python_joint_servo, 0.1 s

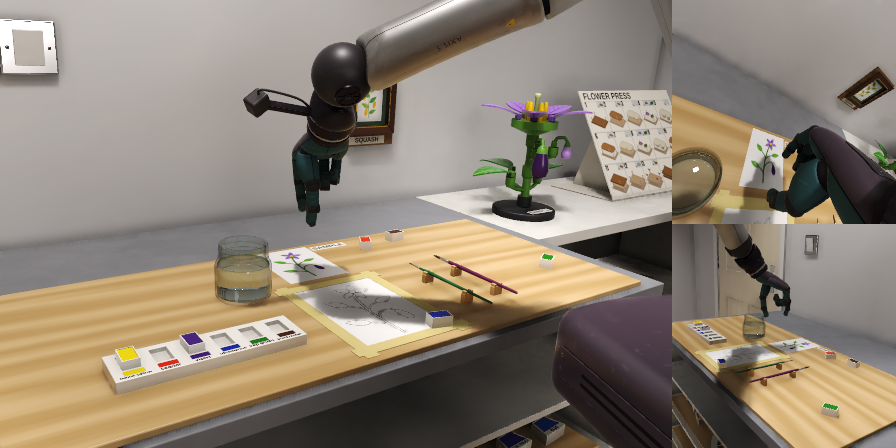R joints -3 50 56 91 90 -56 -90, 556 333 121, 4 0 -100, 100 6 4, 31, tips 15 15 124, 15 78 125, 7 44 74, -10 40 66, -21 39 59. Torso joints 697. Base. Camera -306 469 359, 94 -20 -28, -19 -98 4
arm.servo_j([-0.057, 0.869, 0.972, 1.586, 1.579, -0.976, -1.564])
arm.gripper.move(0.031)
arm.move_thumb(0.015, 0.015, 0.124)
arm.move_index(0.015, 0.078, 0.125)
arm.move_middle(0.007, 0.044, 0.074)
arm.move_ring(-0.010, 0.040, 0.066)
arm.move_little(-0.021, 0.039, 0.059)
torso.move(0.697)
base.move(0.000, 0.000, 0.000)

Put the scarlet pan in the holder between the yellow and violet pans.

arm.servo_j([0.021, 0.891, 0.948, 1.525, 1.589, -0.942, -1.622])
arm.move_index(0.015, 0.079, 0.125)
arm.move_middle(0.006, 0.044, 0.074)
